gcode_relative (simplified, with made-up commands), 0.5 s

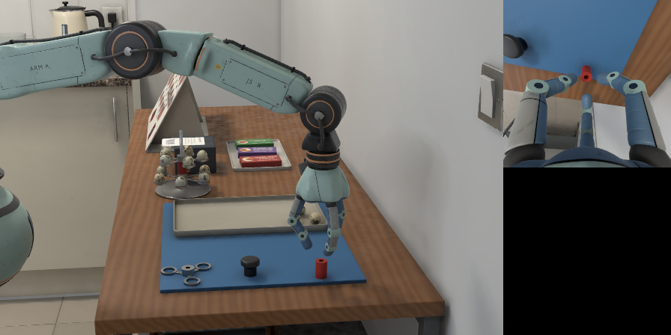R 460 -513 77, 1 0 -100, 68 -73 1, 36, tips 0 -26 147, 22 13 147, -22 13 147. Base. Camera -391 -1524 637, 54 79 -30, 82 -57 -1

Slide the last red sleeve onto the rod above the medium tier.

G91 G1 X-0.6 Y0.7 Z-25.6 A0.0 B0.0 C-0.5 S35.4
